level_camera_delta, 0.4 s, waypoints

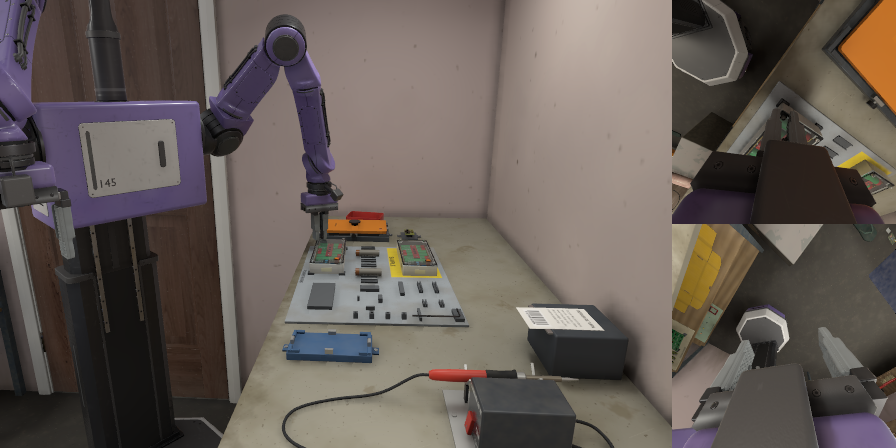R -418 210 588, 0 100 0, -70 0 -72, 94. L -48 389 1271, 0 100 0, 92 0 40, 12. Base. Camera 439, 0 27 96, 100 1 0

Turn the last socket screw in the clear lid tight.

R500500500 L499500500500500500488 B500500500
